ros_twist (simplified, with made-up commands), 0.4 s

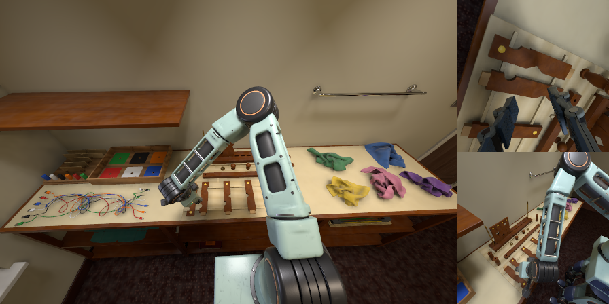R 389 276 136, 43 -7 -90, 72 63 30, 48. Base. Camera 1 132 814, 71 -3 -70, -4 -100 0

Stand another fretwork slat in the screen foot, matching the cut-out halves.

twist: {linear: {x: -0.087, y: 0.050, z: -0.055}, angular: {x: -0.34, y: 0.34, z: 1.13}}
gripper: {position: 0.048}
cmd_vel: {linear: {x: 0.000, y: 0.000}, angular: {z: 0.000}}
